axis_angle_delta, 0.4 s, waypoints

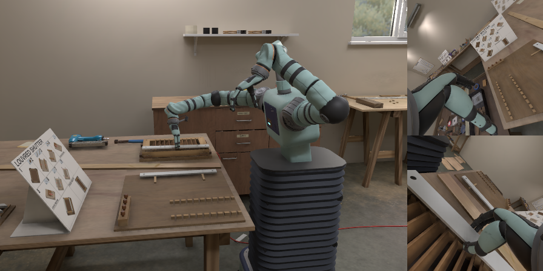R 561 -226 872, 0 0 -100, -1 100 0, 29, tips 13 18 104, 20 60 106, 6 60 105. L 342 374 1200, 0 0 -100, -94 -34 1, 81, tips 13 10 103, 18 -89 104, 3 -90 105. Base. Camera 630 1552 1441, -11 -95 -28, -99 12 0

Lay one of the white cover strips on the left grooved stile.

right position: 0.2 0.2 -0.8; rotation: 0.74 0.68 0.01 1.2; gripper: 1.5; thumb: 0.1 1.2 -0.3; index: -0.1 -0.7 -0.1; middle: 0.0 -0.7 -0.2
left position: 0.0 0.0 0.0
base: 0.0 0.0 0.0
